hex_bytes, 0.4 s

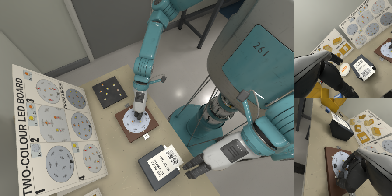R 0 665 262, 0 100 0, -22 0 -98, 5, tips 17 33 107, 18 61 108, 7 44 73. L 176 438 44, 0 100 0, 85 0 53, 96, tips 15 12 123, 21 -106 124, 4 -106 125. Base. Camera 1484, 4 89 45, 100 -4 0

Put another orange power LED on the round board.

5BA71471880880593CF378008008008008008007F3800805800800800800800800000800800800800800800800800800800800800
